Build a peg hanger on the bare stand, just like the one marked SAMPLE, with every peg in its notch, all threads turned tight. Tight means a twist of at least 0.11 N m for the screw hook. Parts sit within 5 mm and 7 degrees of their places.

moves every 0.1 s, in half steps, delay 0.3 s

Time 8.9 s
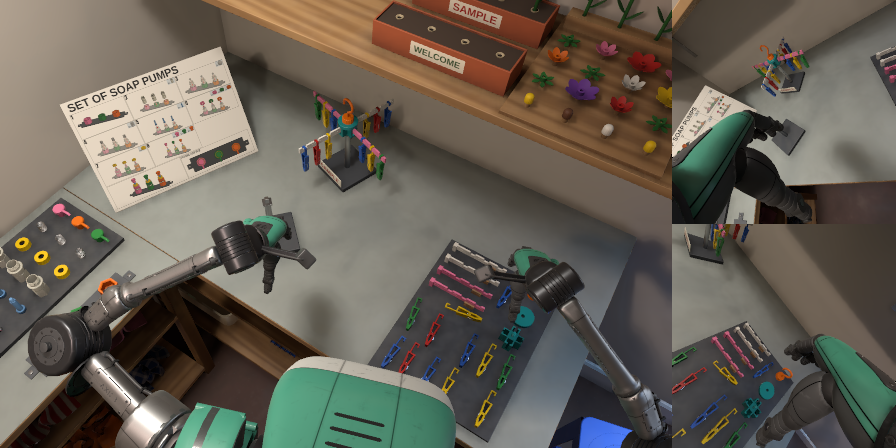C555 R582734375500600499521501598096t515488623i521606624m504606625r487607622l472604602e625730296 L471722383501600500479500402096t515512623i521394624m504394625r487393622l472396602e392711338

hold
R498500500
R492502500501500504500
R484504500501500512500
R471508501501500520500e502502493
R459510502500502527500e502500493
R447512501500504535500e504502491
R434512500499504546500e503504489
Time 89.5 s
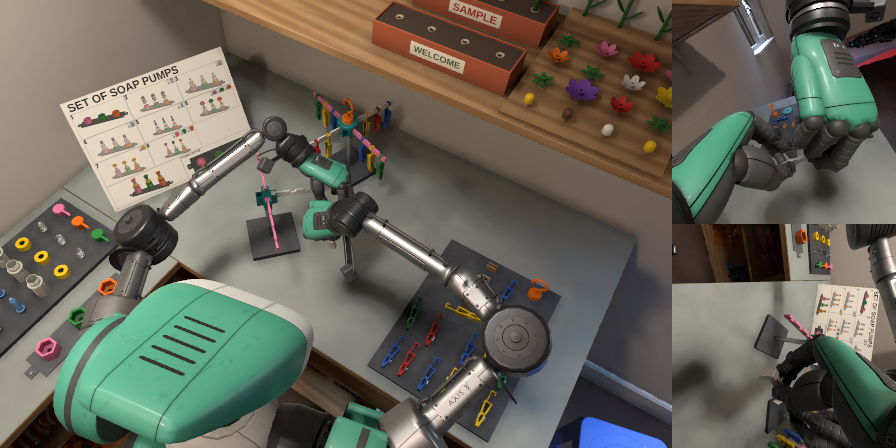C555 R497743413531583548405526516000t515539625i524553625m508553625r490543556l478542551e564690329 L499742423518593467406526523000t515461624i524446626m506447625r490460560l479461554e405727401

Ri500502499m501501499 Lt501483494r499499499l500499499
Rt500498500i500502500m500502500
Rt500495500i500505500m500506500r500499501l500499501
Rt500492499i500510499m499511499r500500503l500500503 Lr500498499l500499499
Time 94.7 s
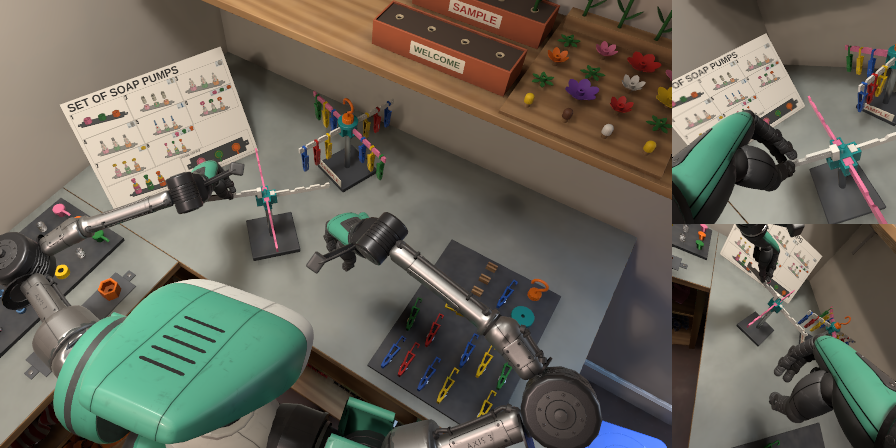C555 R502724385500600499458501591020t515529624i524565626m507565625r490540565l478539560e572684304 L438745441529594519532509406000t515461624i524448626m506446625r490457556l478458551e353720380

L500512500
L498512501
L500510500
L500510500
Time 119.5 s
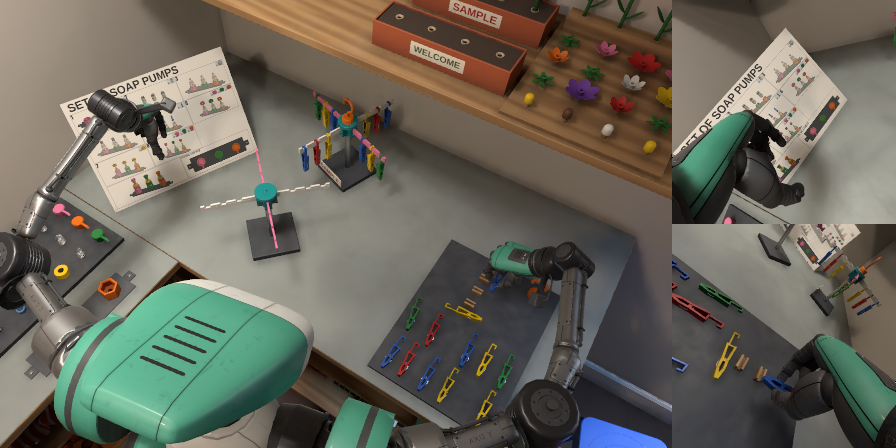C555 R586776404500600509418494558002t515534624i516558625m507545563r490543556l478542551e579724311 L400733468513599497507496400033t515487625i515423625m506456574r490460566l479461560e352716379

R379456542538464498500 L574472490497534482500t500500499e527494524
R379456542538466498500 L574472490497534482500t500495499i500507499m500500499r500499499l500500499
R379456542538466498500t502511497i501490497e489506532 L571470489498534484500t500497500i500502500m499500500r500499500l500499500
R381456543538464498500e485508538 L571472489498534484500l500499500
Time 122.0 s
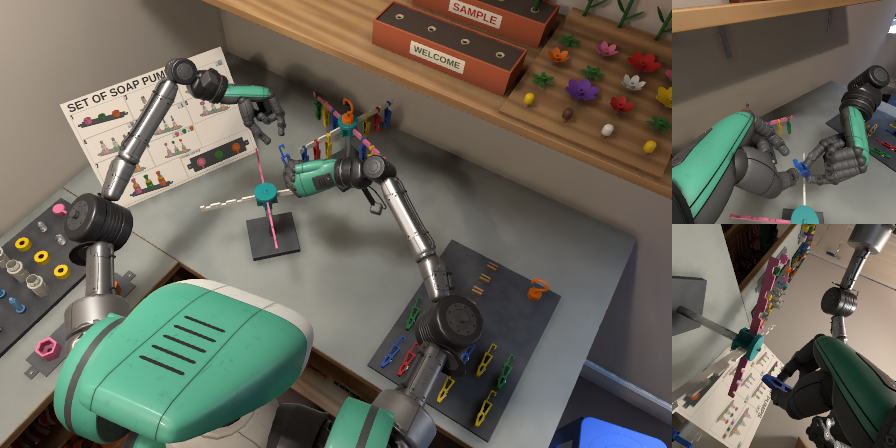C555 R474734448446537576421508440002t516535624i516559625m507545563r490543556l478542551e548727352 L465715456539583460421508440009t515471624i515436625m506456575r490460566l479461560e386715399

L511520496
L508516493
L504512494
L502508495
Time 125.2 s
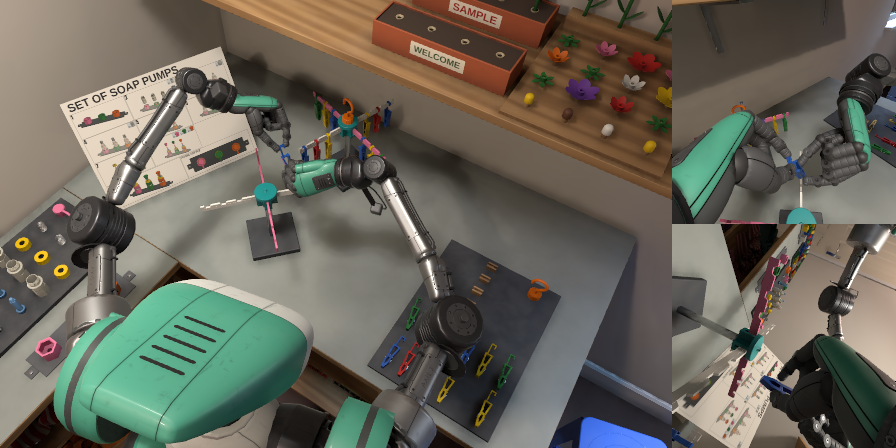C555 R474734447446537576421508440007t516531624i516562626m507545563r490543556l478542551e548727352 L468721455537584460419508442000t515464624i517442625m506456563r490458557l478459551e387717399

R503498497l500500504
R505496491m500500504r500500504l500500503
R516492481498500501500m499500502r500500502l500500502
R527488465496502501500m499500502r500500502 L497498499
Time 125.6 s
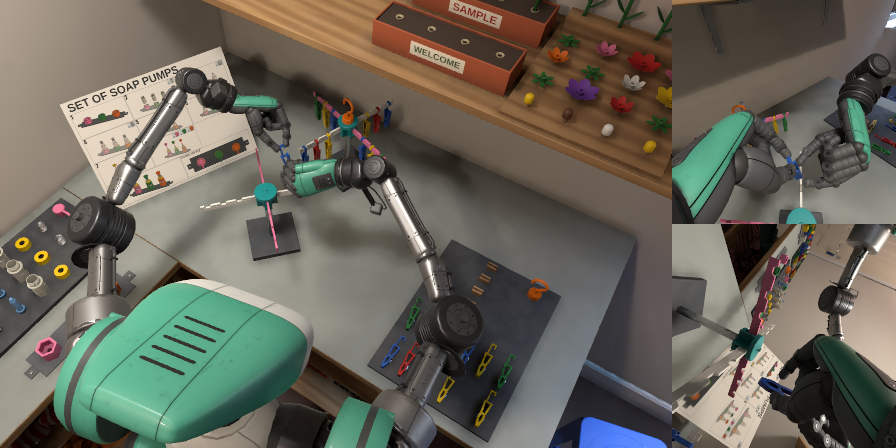C555 R474734447446537576421508440009t515530624i515565626m507543569r490541561l478540555e548727352 L468721455537584460419508442000t515464624i517442625m506455562r490458556l478458551e387717399

R548496448487508501500m500500502 L492498501503502503500
R567510435472514500500r500500502l501500501e571492440 L480498504507504508500t503488496r500499500
R583526426459520499500m500501502e573486430 L468498506511506513500
R592534423451526500500l500499501e570486422 L458500508515508516500
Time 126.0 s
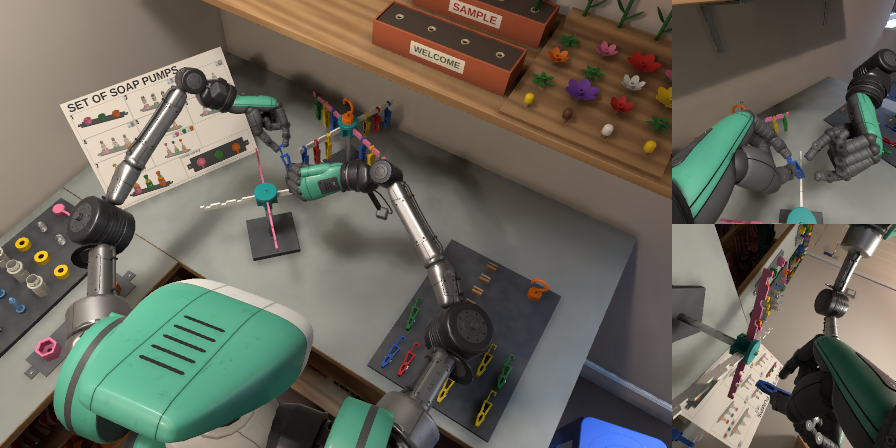C555 R478733443447538576420507440009t515529624i515565626m506543572r490541565l478540558e552728349 L468721455537584460419508442000t515464624i517442625m506455562r490458556l478458551e387717399

R595540419448528499500l500499501e563488419 L454506510516512517500
R596542421446528500500e554488420 L452512510516512517500
R596542423446526500500e544488422 L454516510515512516500
R596544423447526502500e537490425 L456524509513514512500t501489497
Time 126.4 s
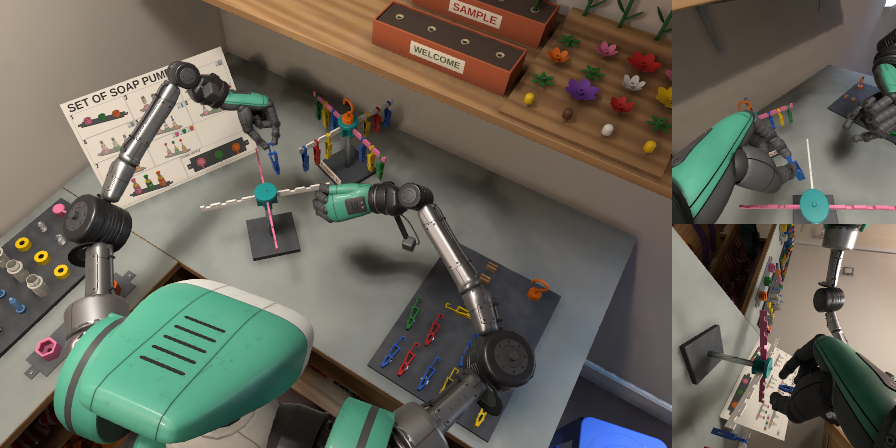C555 R495739427459559569411491454010t515529624i515565626m506544574r490541566l479539559e566726335 L461721457527590465416505446000t516463624i516442625m506455562r490457556l478458550e386715399

R596542423447526502500e530488430 L460528507513516510500
R596544423446528500500e525490432 L464538508512514508500
R597544425446528500500e520492436 L472542505510514504500
R599544424446528500500 L477544503507516501500
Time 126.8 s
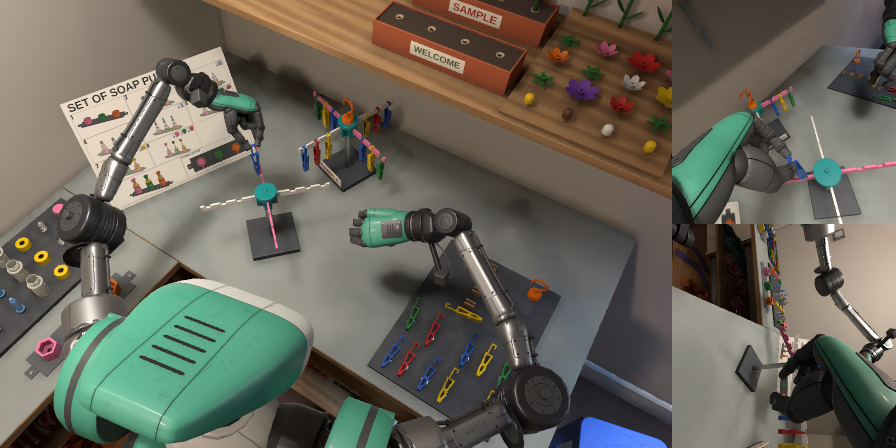C555 R515748411470581550405478478010t515529624i515565626m506544575r490541566l479539560e576724318 L451725459515595473411501455000t516464624i516442625m506455562r490457556l478458550e383714398

R599544424446526500500 L482550503504516500500
R600544426446526500500 L486550503502514499500
R600546426446528500500 L494552502501512497500
R600546426446528500500 L505550502501510497500
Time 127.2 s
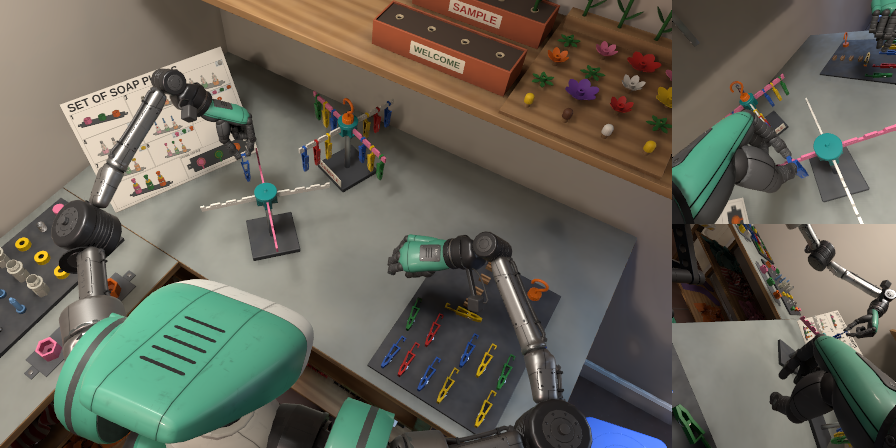C555 R535758394476595523404474506010t515529624i515565626m506544575r490541566l479539560e581722304 L445734460510597478406501465000t516464624i516442625m506455562r490457556l478458550e380718397

R600548426446526500500e502496478 L517544504501508497500
R600548426446526500500 L526536505
R597548429451526500500 L521524504
R592552433452524500500 L512512502
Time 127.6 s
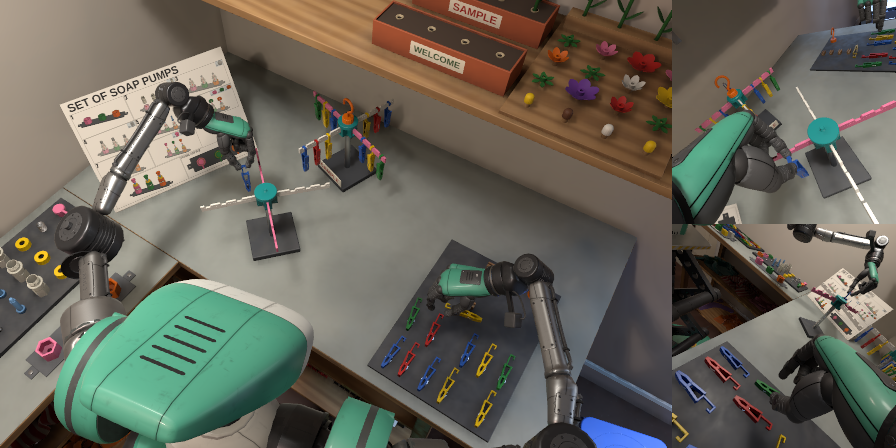C555 R555767377477597491408481533010t515529624i515565626m506544575r490541566l479539560e582723295 L445745460509597478404503473000t516464624i516442625m506455562r490457556l478458550e380722397

R572554448463518500500
R541554468478510498500
R516548487488504498500
R504532499
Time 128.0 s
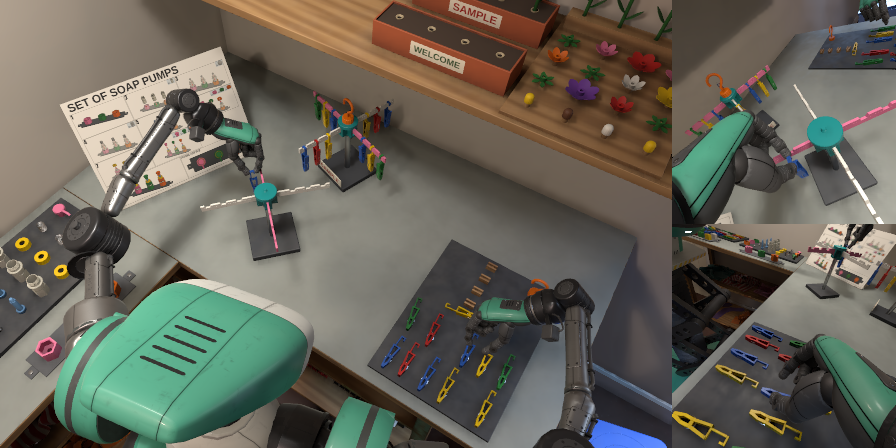C555 R575777362472589463416495553010t515529624i515565626m506544575r490541566l479539560e582724293 L448749461509597478404503474000t516464624i516442625m506455562r490457556l478458550e382725398

R500518500
R500506500502500499500
hold
hold
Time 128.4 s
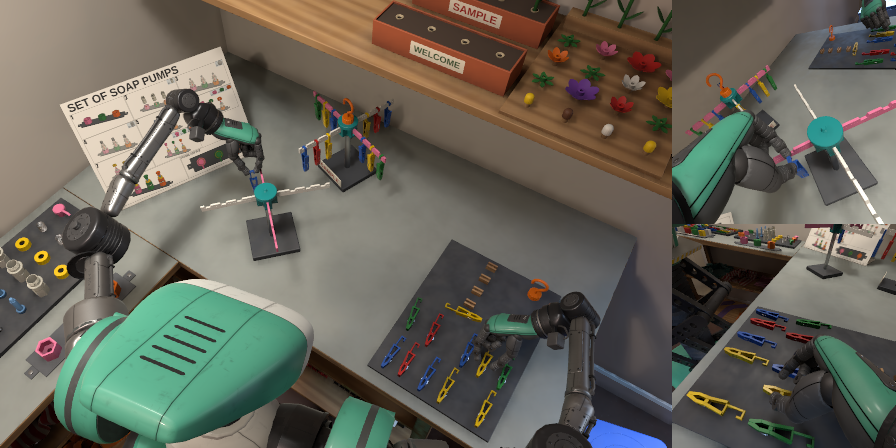C555 R578785359471586457417500556010t515529624i515565626m506544575r490541566l479539560e582726295 L448749461509597478404503474000t516464624i516442625m506455562r490457556l478458550e382725398

R498504501 L504500500498500501500
R498508501 L507500501t500489496
R498516501 L512502502496500501500
R501520502 L513504501
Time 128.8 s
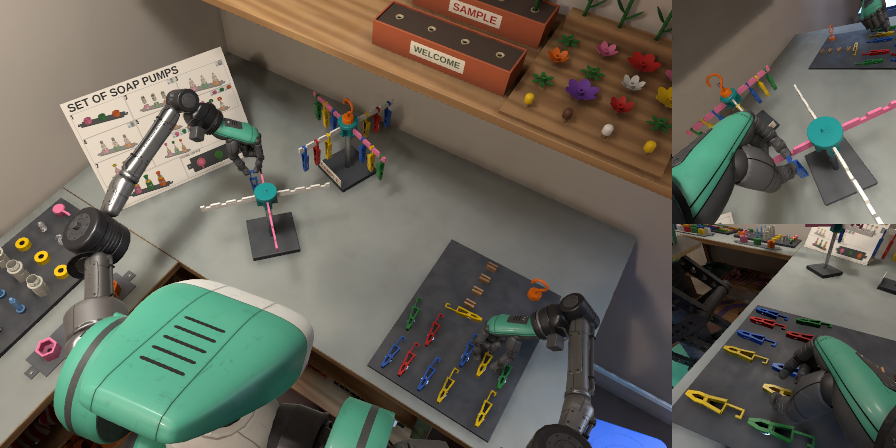C555 R578786359471586458417500556010t515529624i515565626m506544575r490541566l479539560e582726295 L448749461509597478404503474000t516464624i516442625m506455562r490457556l478458550e382725398

R500522500 L513506501
R500518500 L511506500
R498512501 L512506502
L514504503
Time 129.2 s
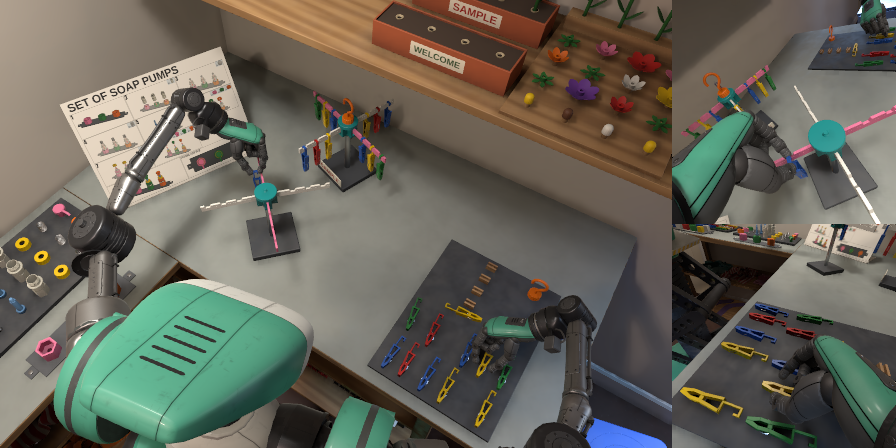C555 R578789359471586458417500556010t515529624i515565626m506544575r490541566l479539560e581727296 L451750461508597476404502474000t515463624i516442625m506455562r490457556l478458550e385724398

L512502504
L508500503
hold
hold
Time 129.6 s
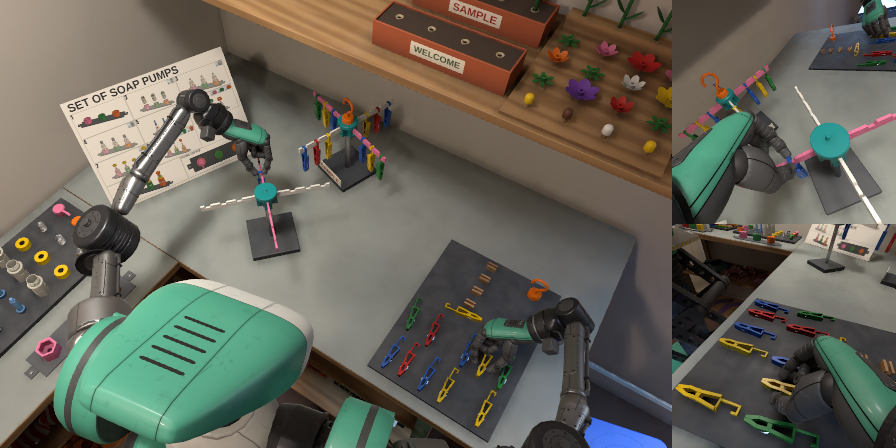C555 R578791359471586458417500556010t515529624i515565626m506544575r490541566l479539560e581728296 L453751462509597476404502474000t515463624i516442625m506455562r490457556l478458550e387725399

Ri500499499
hold
Rt500502500i501496500 L501500497500498500500
Rt499504500 L501502497500496500500
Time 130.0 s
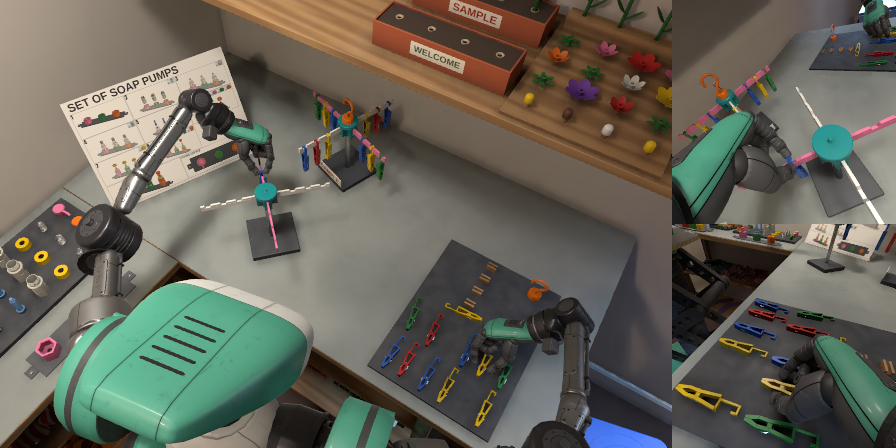C555 R578791359471586458417500556010t515529624i515565626m506544575r490541566l479539560e581728296 L454751462509597476404502474000t515463624i516442625m506455562r490457556l478458550e388724399

Ri500496500 L501504497499494498500
Rt499504500i500495500 L499506498499494498500e483498494
Rt500504500i500495500 L499510498502496499500e485502495
Rt500501500i500499500 L497510499e490504497
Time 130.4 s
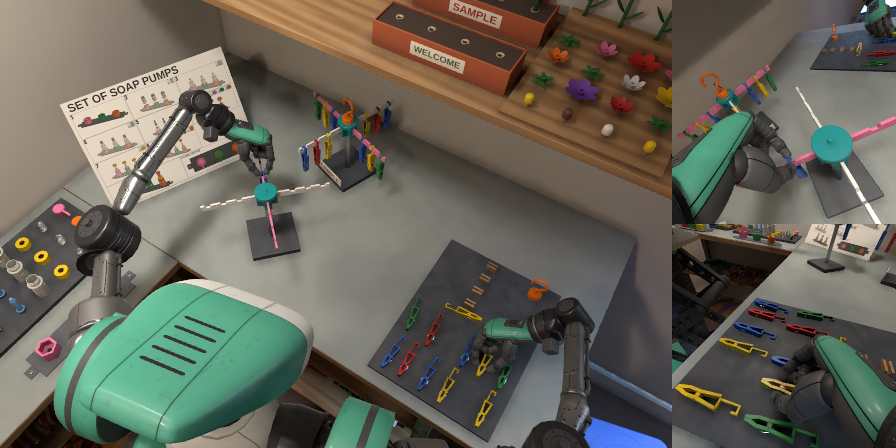C555 R578791359471586458417500556006t515531624i516561626m506544575r490541566l479539560e581728296 L454751462509597476404502472000t515463624i516442625m506455562r490457556l478458550e387725399

Rt501505498i501496498m500500499r500500499l500500499 L497508499500498500500
Rt500508497i501493497m500500497r500500497l501500497 Lt503490497
Rt500509497i501492497 L500500500
Rt500505499i501496499m500500497r500500497
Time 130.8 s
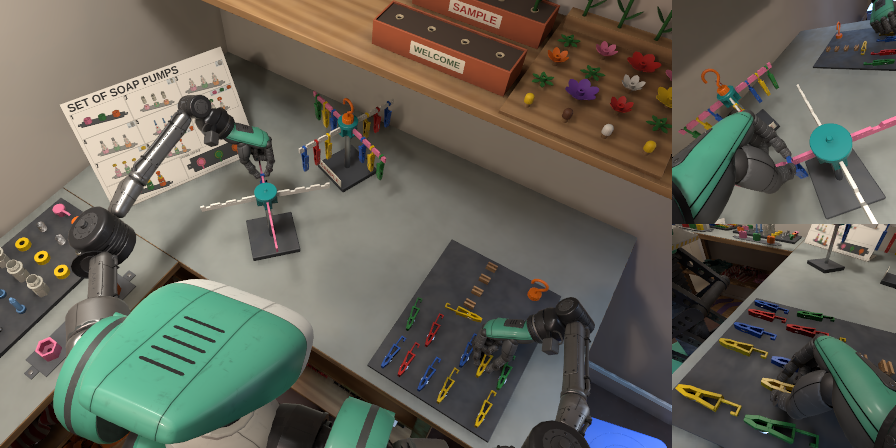C555 R578791359471586458417500556004t515533625i516559626m506544575r490541566l479539560e581728296 L454753462510597477405503470000t515463624i516442625m506455562r490457556l478458550e385725398

Rt500503499m500500497r500500497l500500498
Rm500500497l500500498
Rm500500497r500500497l500501498 L500500500500504500500
L500500500500508500500
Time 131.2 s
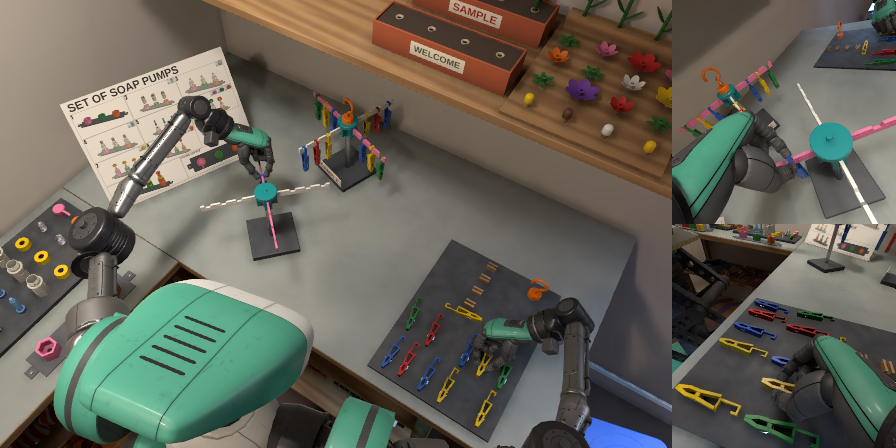C555 R578791359471586458417500556003t515534624i516559625m506544571r490541563l479539557e581728296 L454754462510597477405503469000t516464624i516442625m506455562r490457556l478458550e384726398

L502498499500510500500
L500498500500510500500t500489497
L500498500
hold
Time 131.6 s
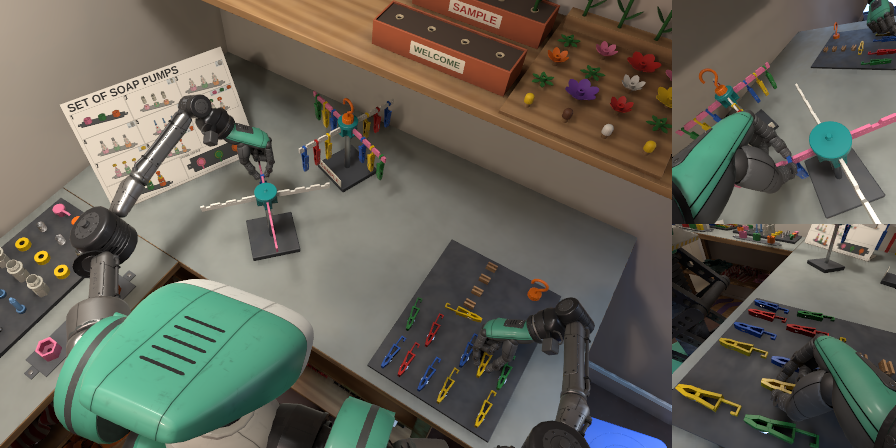C555 R578791359471586458417500556003t515533624i516559625m506544568r490541560l479540554e581728296 L454754462509597476404503472000t517464624i516442625m506455562r490457556l478458550e385725398

hold
Lt501495498i501505498
Lt501500500i500501500
Lt500501500i500499500
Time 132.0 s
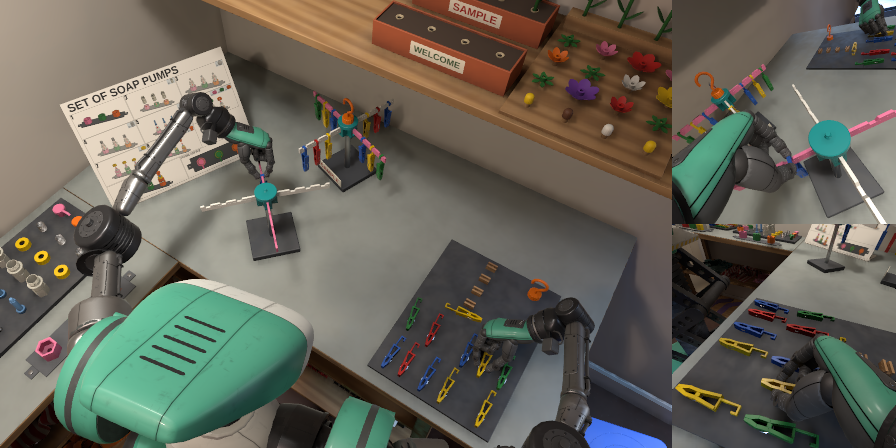C555 R578791359471586458417500556003t515533624i516559625m506544568r490541560l479540554e581728296 L454754462509597476403503476000t515464624i516442625m506455562r490457556l478458550e387725399

Rt501504499m500500499r499501500 Lt500501500i500498500
Lt500502500i500498500
Lt500503500i499497500
Lt500504500i499497500
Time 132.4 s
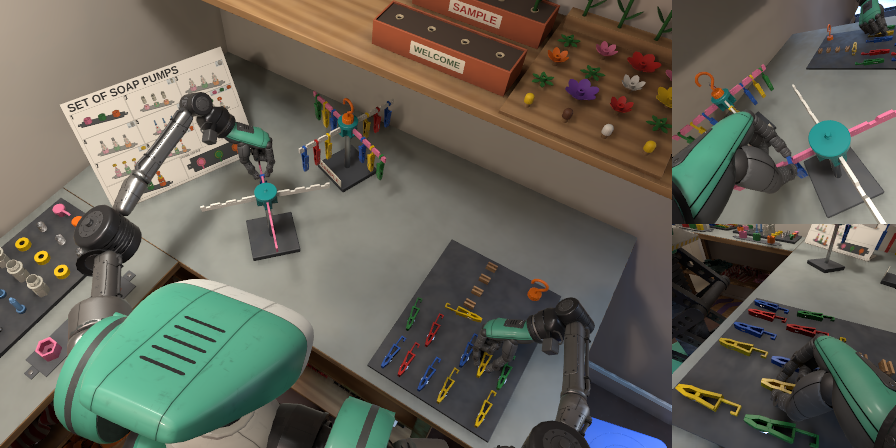C555 R578791359471586458417500556003t515533624i516559625m506544568r490541560l479540554e581728296 L454754462509597476403503476003t516465625i516440625m506455562r490457556l478458550e387725399

Lt500504500m500501505r500502503l500502504
Lm500501504r500503504l500501503
Lm500501508r500502507l501502506
Lm500500505r500500504l500501502
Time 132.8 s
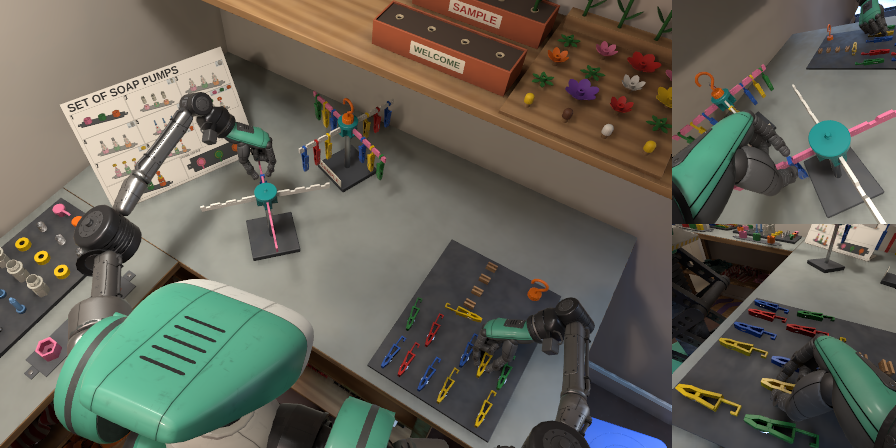C555 R578791359471586458417500556003t515533624i516559625m506544567r490541560l479540554e581728296 L454754462509597476403503476008t516469625i516437625m506455562r490457556l478458551e387725399

Lm500500503r500500503l501502503
Li499500500m500500502r500500502l501501503
Lm500500502
Lr500500502
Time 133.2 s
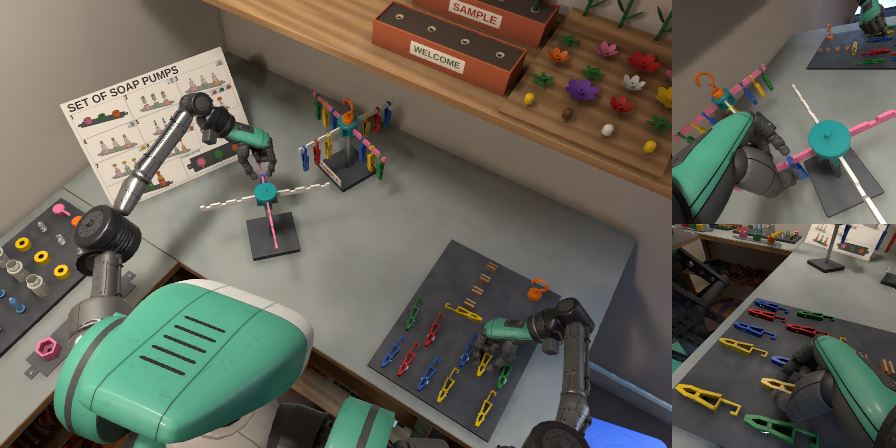C555 R578791359471586458417500556003t515533624i516559625m506544567r490541560l479540554e581728296 L454754462509597476403503476009t515470625i516436625m507456570r490459562l478460556e387725399

Lm500500502r500500502l500500501
Lm500500502l500500501
hold
Lm500500502
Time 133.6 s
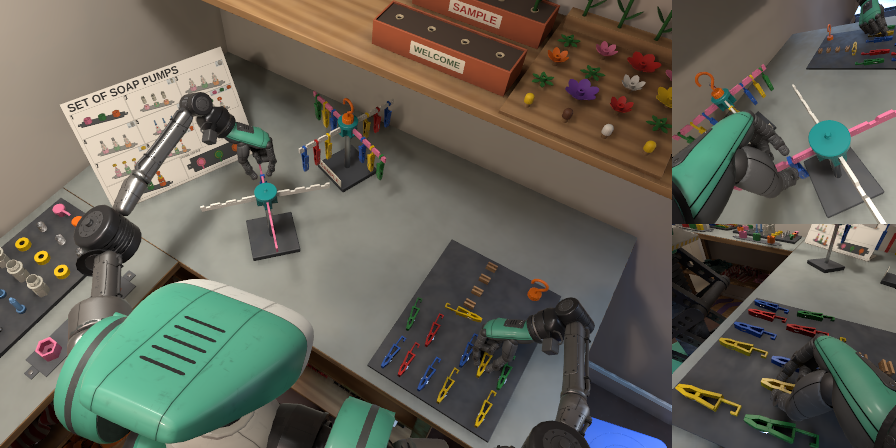C555 R578791359471586458417500556003t515533624i516559625m506544567r490541560l479540554e581728296 L454754462509597476403503476009t515470625i515436625m507456572r490459565l479461559e387725399

hold
hold
R499496498 L500494500
R499490498t502504499 L500486500
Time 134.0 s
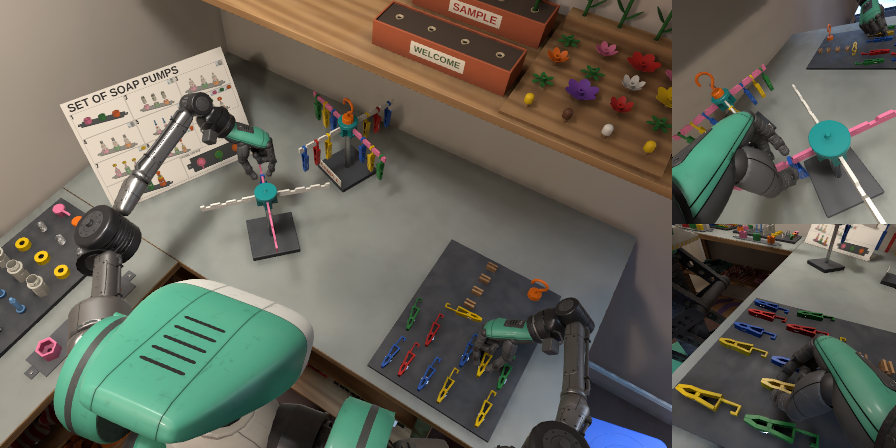C555 R578791359471586458417500556003t515533624i516559625m506544567r490541560l479540554e581728296 L454754462509597476403503476009t515470625i515436625m507457574r490459566l479461559e387725399

R500474500 L501466497
R498456501 L501450497
R482440509504496500500e503478492 L507448491494498500500
R463434521510490503500 L517456484487496501500
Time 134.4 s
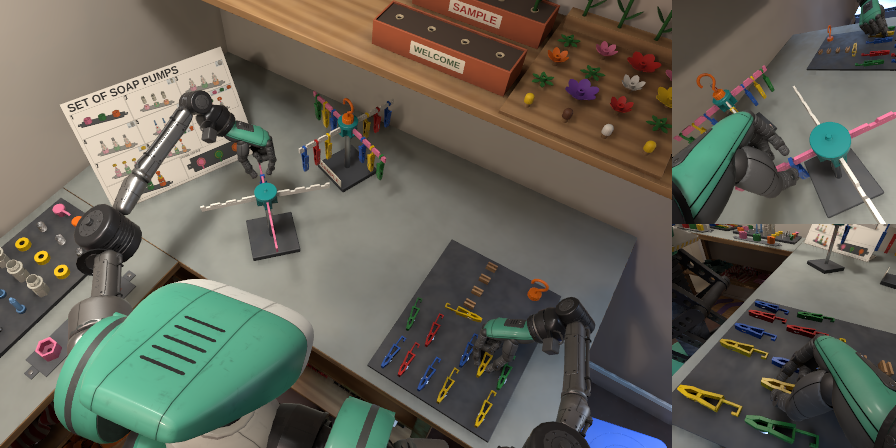C555 R578790359471586458417500556003t516533624i516559625m506544567r490541560l479540554e581728296 L454752462509597476403503476009t515470625i515436625m507457575r490459566l479461559e387724399

R434440539516482502500 L525468477481494501500
R410452555520474503500 L531476475478492500500
R396458563525470503500 L534482471474490500500
R392460564527470504500e494494545 L535482469474490500500
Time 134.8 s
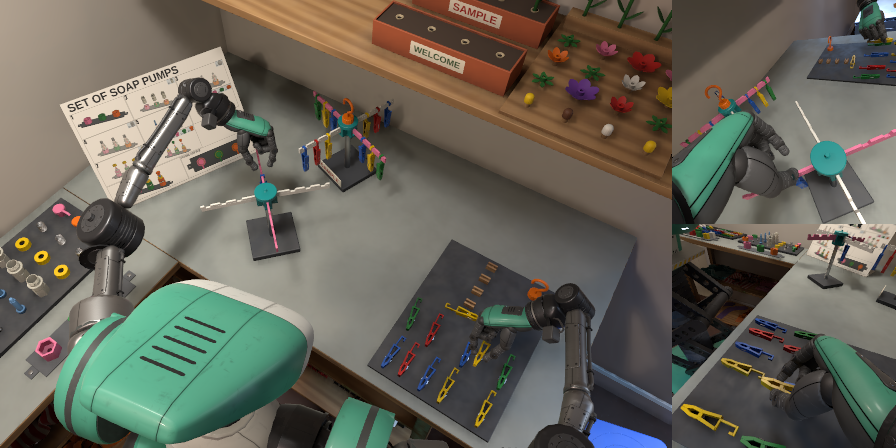C555 R573778362472588461415497552003t517533624i516559625m506544567r490541560l479540554e582724295 L456742460509595471404501474009t515470625i515436625m507457575r490459566l479461559e390721400

R394460564528472506500t500506499i500494498m500500499r500501499l500501499e492494550 L535482469475490501500
R394460564526472507500t500507498i500493497m500500498r500501498e488496556 L535482469475490501500
R394462564526472505500t500508498i501492497m500500497l500501498e484498562 L533482470475490501500
R392462564526470505500t500509497i501491497r500501498l500501498e478496569 L535482469474490500500
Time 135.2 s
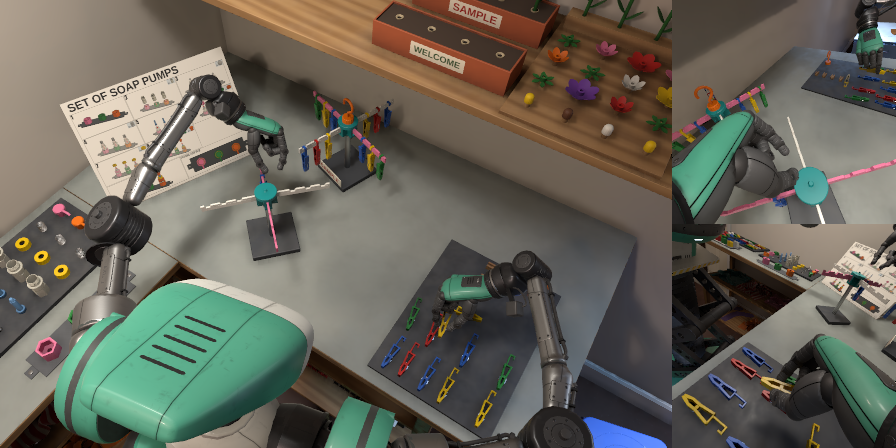C555 R555771374477593470407489535003t517533624i516559625m506544567r490541560l479540554e581724301 L462739454511590457405497468009t515470625i515436625m507457575r490459566l479461559e394719401

R392460564527470504500t500510497m500500498r500501498e472496576 L535482469474490500500
R394460564527472504500r500501498e466494578 L533484470474490500500
R394460564527472504500m500501499l500500499e460494578 L533486470477490501500
R396462563526472505500i502490496e452492579 L530492468478490500500
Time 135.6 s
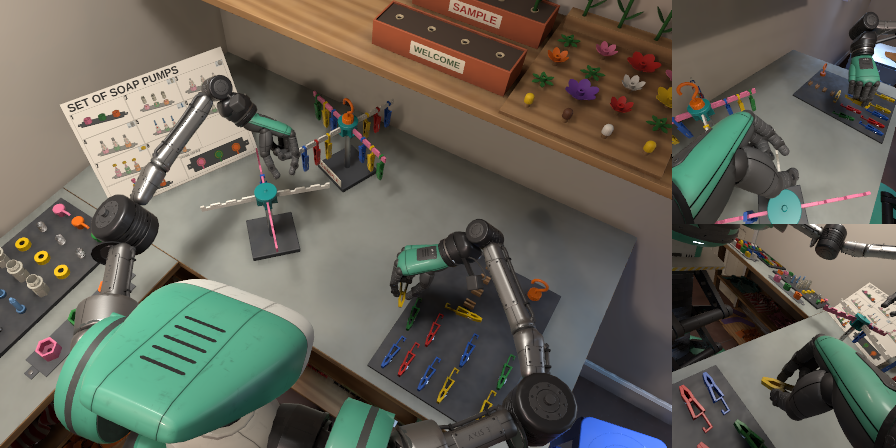C555 R531763389479596484402480509002t516534624i516558625m507544564r490542558l478542552e578723315 L471734447515579441408489462009t515470625i515436625m507457575r490459566l479461559e397719401

R394462564526470505500e442490581 L524502469486494501500
R394462564527470504500e435488580 L514514471
R397462560527472504500e431488575 L508516477497498499500
R403464558526474505500e426486568 L504510488
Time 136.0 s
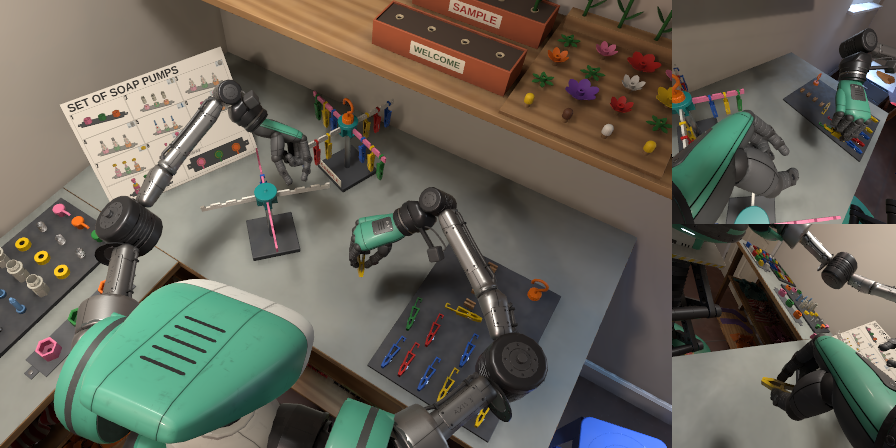C555 R509755403478598498403478485003t516534624i516558625m507545563r490543556l478542551e569721331 L477732440519569430411482458009t515470625i515436625m507457575r490459566l479461559e398720401

R427472544519480503500e438486550 L500502496
R455484527512488502500
R481492512507494501500
Rt501506498i501494498m500500499
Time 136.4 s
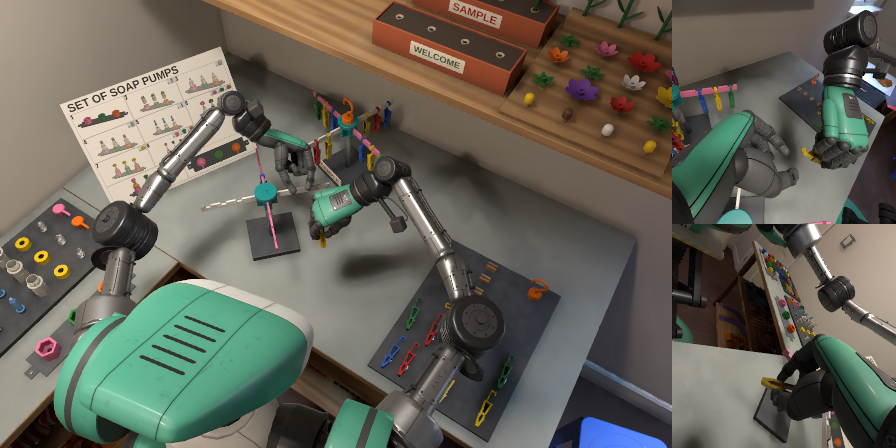C555 R491748415475596509409480465003t516534624i516558625m507545563r490543556l478542551e555719347 L479734436520567429411482457009t515470625i515436625m507457575r490459566l479461559e396724401

Rt500503499i500497499m500499500l501500500
Rm500499502r500499501l501499501
Rm500499503r500499502l501499502
hold
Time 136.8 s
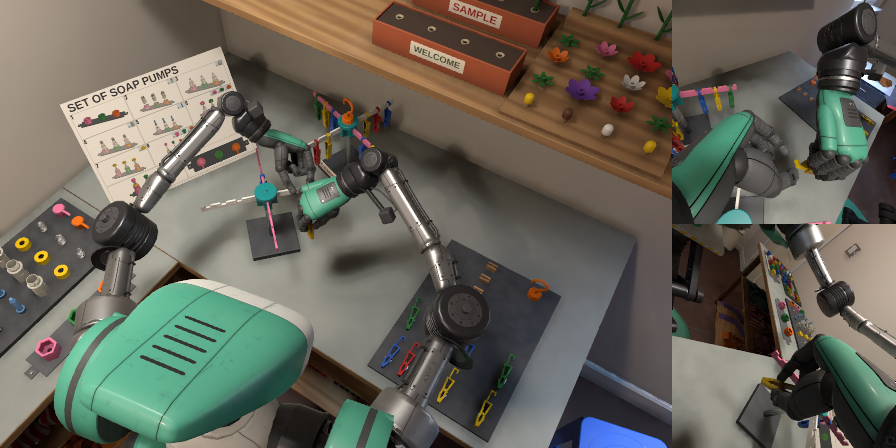C555 R485746419474596513411481458003t516533624i516558625m507545563r490543556l478542551e549717351 L479734436520567429411482457009t515470625i515436625m507457575r490459566l479461559e395724401

L501500497
L503504497498502501500
L504508494496500501500
L506514489494500500500
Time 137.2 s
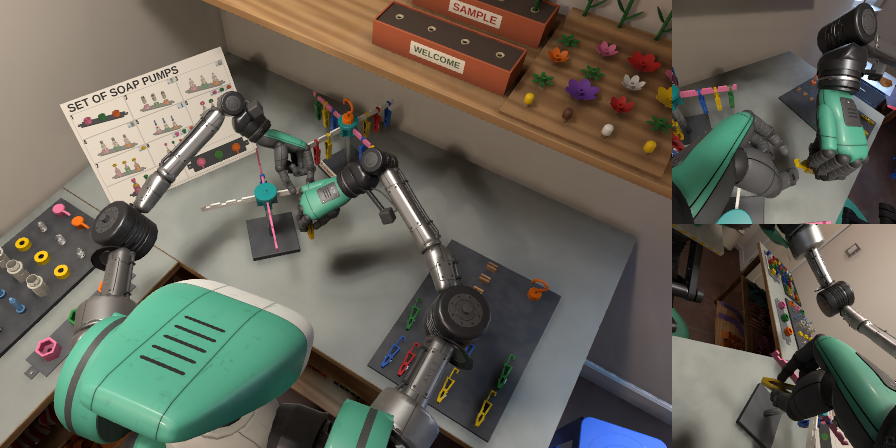C555 R485746419474596513411481458003t516533624i516559625m507544565r490542558l478541553e549717351 L479734436520567429411482457009t515470625i515436625m507457575r490459566l479461559e395724401

L507516486494500500500e493506499
L507516484
L505512485
Rm500500501r500500501l500500501 L502508488
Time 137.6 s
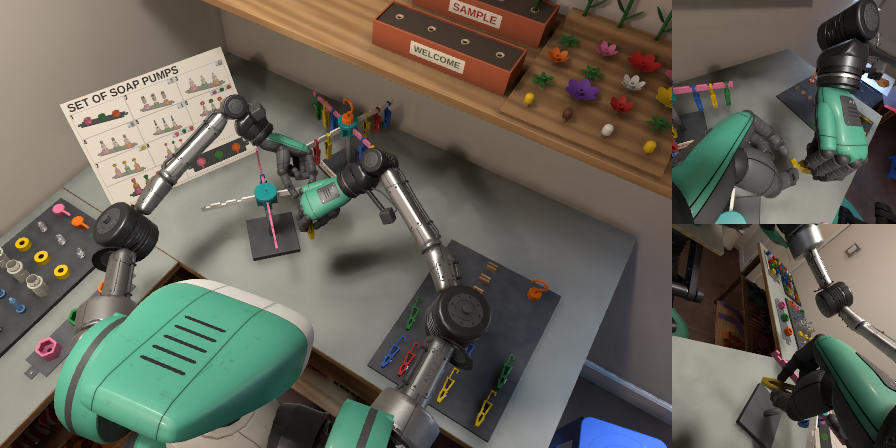C555 R485746419474596513411481458003t516533624i516559625m507544566r490542558l478541553e549717351 L480736434520565427411480458009t515470625i515436625m507457575r490459566l479461559e396725401

L500504496
hold
hold
hold
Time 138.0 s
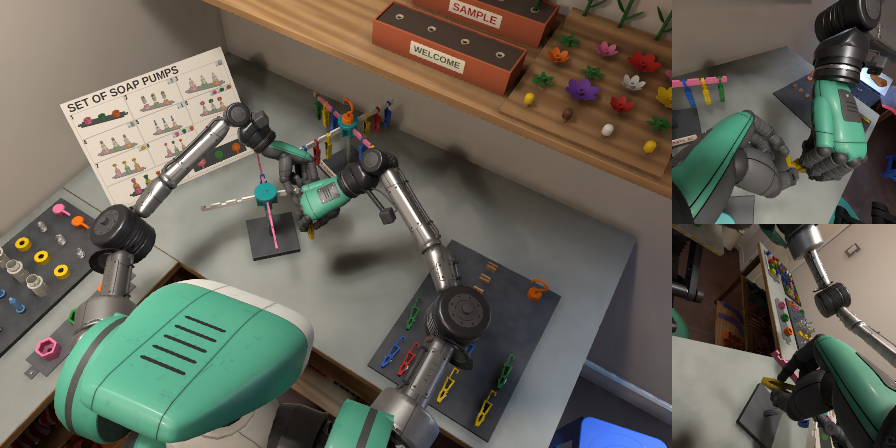C555 R485746419474596513411481458003t516533624i516559625m507544566r490542559l478541553e549718351 L481738432519565426411479459009t515470625i515436625m507457575r490459566l479461559e394726400

Lt500495500i501504500
Lt500494500i501505500
Li501505500
Lt499495500i500505500
Lt499495500i500505500
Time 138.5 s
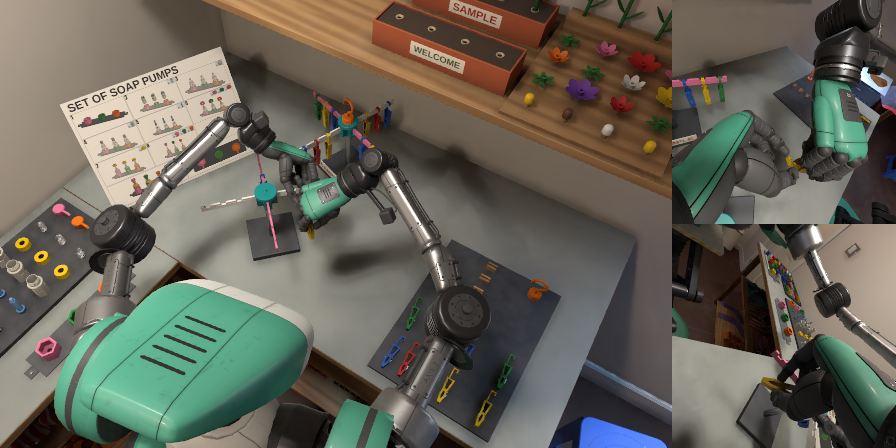C555 R485746419474596513411481458003t516533624i516559625m507544566r490542559l478541554e549718351 L481739432519565426411480459006t516468625i515438625m507457575r490459566l479461559e394726400

Lt500496499i500503499m500500499
Lt501492497i501507497m500500497r500500498l500499498
Lt502488495i502511495r500500497l501500497
Lm500500497
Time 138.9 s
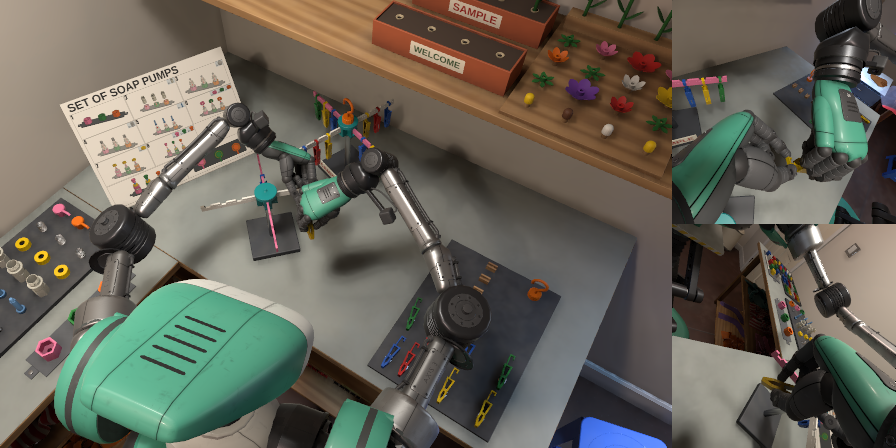C555 R485746419474596513411481458003t516533624i516559625m507544566r490542559l478541554e549718351 L481739432519565426411480459001t515465625i516441626m507457575r490459566l479461559e394726400

L499500498t501488496i502512496m500500497r500500497l501500497
Lm500500497r500500497
Lm500500497l500500498
Lm500500497r500500497l500500498
Rt500502500i500498500
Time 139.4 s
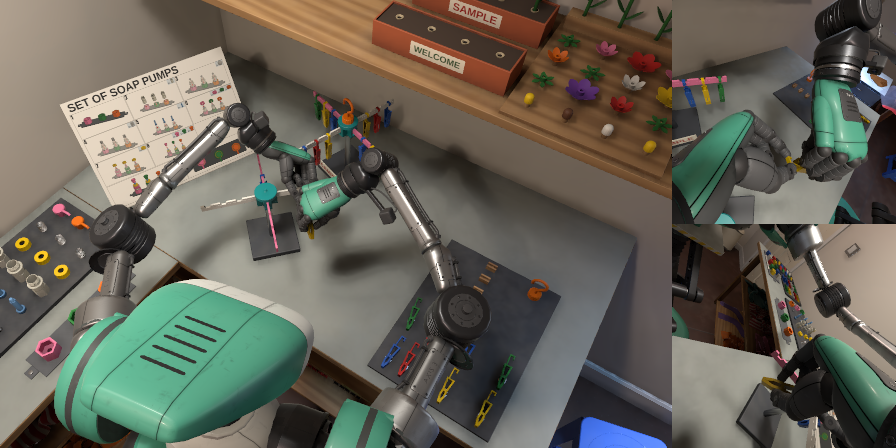C555 R485746419474596513411481458003t516533624i516559625m507544566r490542559l478541554e549718351 L481739432519565426411480459000t515464624i516442625m507456571r490460563l479461556e394726400

Rt500501500i500499500 Lm500500497r500499497l500499498
Rt500499500i500501500
Rt500498500 Lm500500497r499499498l500499498
Ri500502500
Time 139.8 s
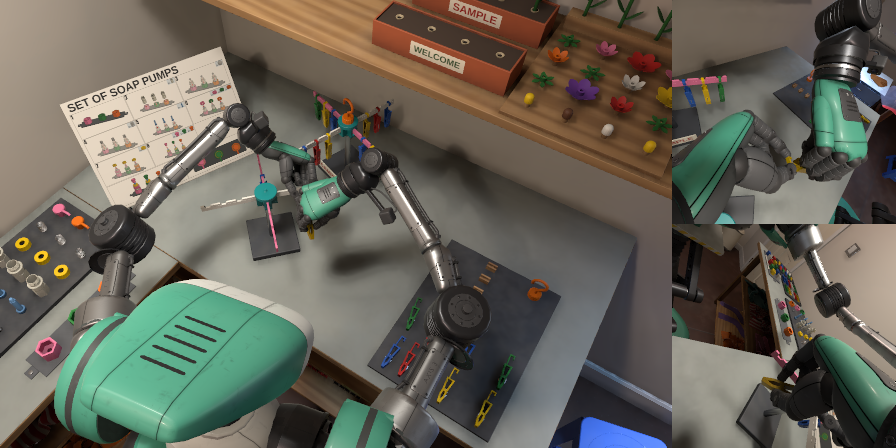C555 R485746419474596513411481458004t516533624i516559625m507544566r490542559l478541554e549718351 L481739432520565426411480459000t515464624i516442625m507456567r491460559l479461553e394727400

hold
Ri500501500 Lm500499498r500499499l500499499
hold
R500498500
R502492499
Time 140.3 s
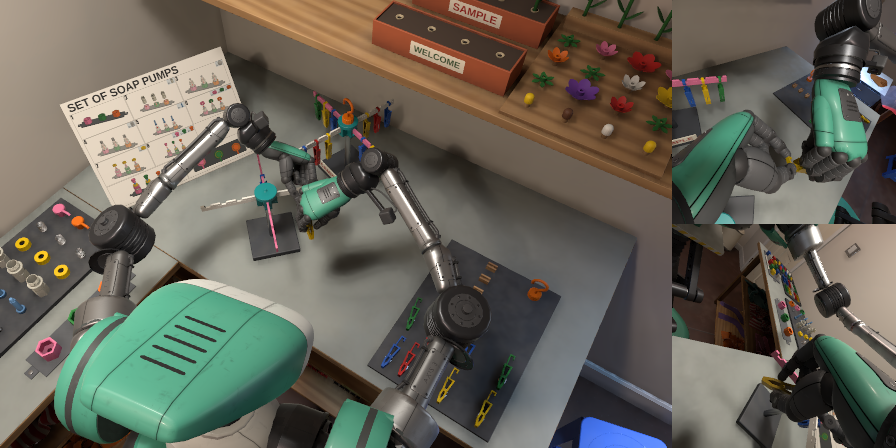C555 R485746419474596513411481458006t516531624i516561625m507544567r490542559l478541554e549718351 L481739432519565426411480459000t515464624i516442625m507456564r490459557l479460551e394727400

R505484496500502500500 L500498500
R512472493
R526474483497508499500 L493490505503500501500
R549496472494518496500 L479476517510500504500
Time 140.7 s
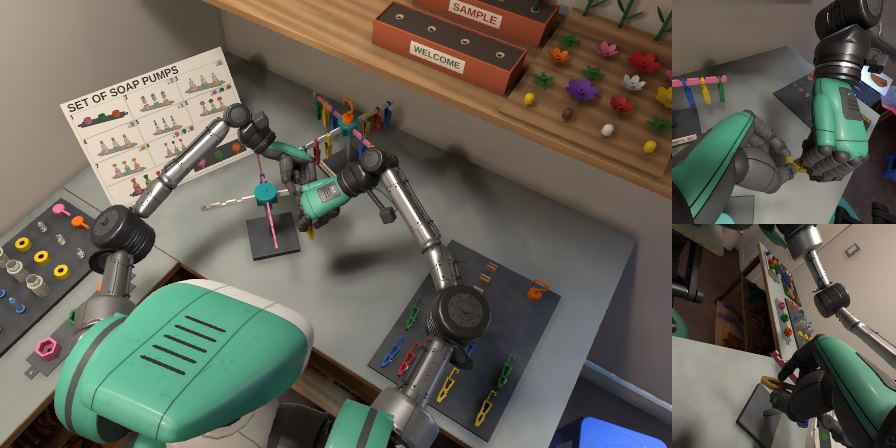C555 R485745419474596513411481458007t516531624i516561625m507544567r490542559l478541554e549717351 L481739432519565426411480459000t515464624i516442625m507455562r490458556l478459551e394727400

R570526459491528493500e571504440 L461458533518500508500
R584550451490536491500t500499500i500501500m500500502r500500502l500500502e580510421 L444442548527502509500
R591560447488540492500i499502500m500501503r500500503e578514411 L430436562534504510500
R592568444487542490500m500501504r500501503e570518405 L420442569539506512500
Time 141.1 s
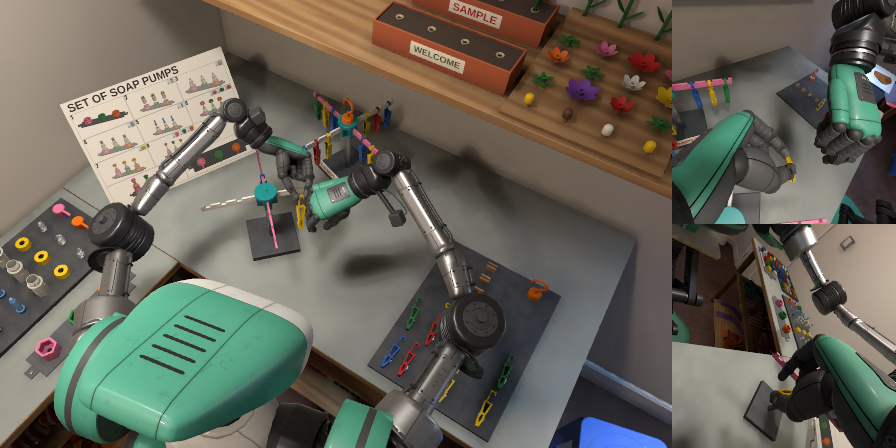C555 R490742416476596513408482464007t516531624i516561625m507544567r490542559l478541554e555716347 L479737433519567428412480458000t515464624i516442625m507455562r490458556l478459551e393725400

R591566447487540490500t499499500i499502500m500500502r500500502l500500502e559514405 L417458572544508513500
R591566447487540490500m499500502r500500502e549512407 L415480573549512510500
R593566446486542491500m499500502e540512406 L417510572550516508500
R593566448486542491500r500500502l501500501e532508408 L426544564551522503500
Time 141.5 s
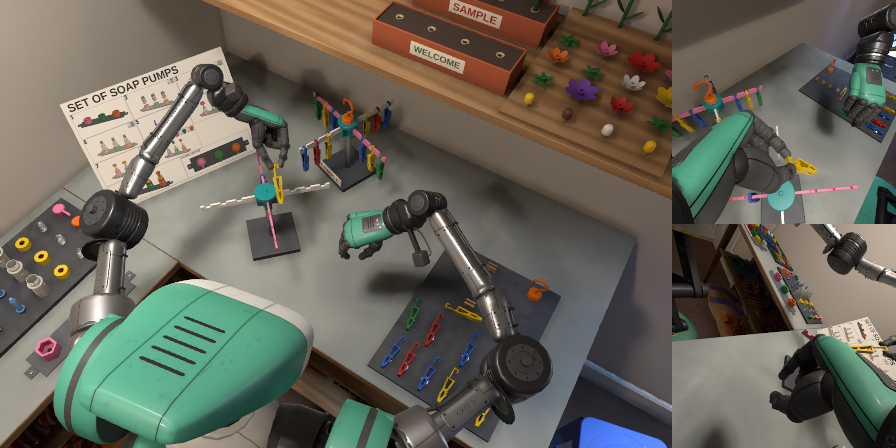C555 R511755404486599510401487495009t516530624i515563625m507545570r490542562l478541556e570719330 L463725448511584447412484456000t515464624i516442625m507455562r490458556l478459551e393714400

R588566450487540490500m500500502r500499501 L439572552548524500500t503488496r500499500
R578566454490536491500r500499501 L457594539539522500500
R563562464491528493500r500499501l500499501 L478592526529518497500
R539560478494516496500m500499501 L502576516518512497500
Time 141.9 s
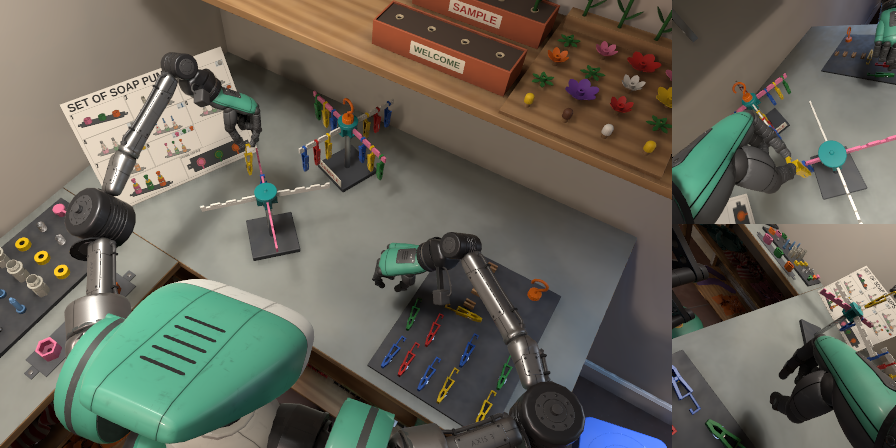C555 R530769392495600504403494525010t515530624i515565625m506545572r490542564l478541558e579721310 L447730463502598479407494463000t515464624i516442625m507455562r490458556l478459551e388711399

R516550491r500499501 L517552510508506499500
R504532499500502500500m500499501l501500501 L520528507
R500518500l501500501 L514514503t500489496
hold
